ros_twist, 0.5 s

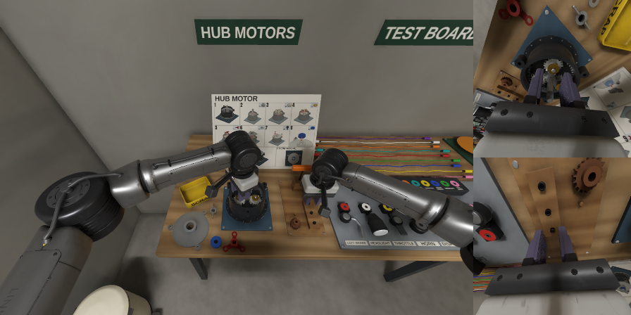R 582 -255 54, 0 0 -100, 1 100 0, 24. L 566 -13 126, 0 0 -100, 86 50 0, 30. Base. Head 0 46. Camera 241 0 609, 70 0 -72, 0 -100 0

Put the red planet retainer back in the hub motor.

right_twist: {linear: {x: 0.000, y: 0.000, z: 0.000}, angular: {x: 0.00, y: 0.00, z: 0.00}}
right_gripper: {position: 0.024}
left_twist: {linear: {x: -0.063, y: 0.012, z: 0.021}, angular: {x: 0.00, y: -0.01, z: 0.57}}
left_gripper: {position: 0.030}
cmd_vel: {linear: {x: 0.000, y: 0.000}, angular: {z: 0.000}}
head: {pan: 0.00, tilt: 0.00}
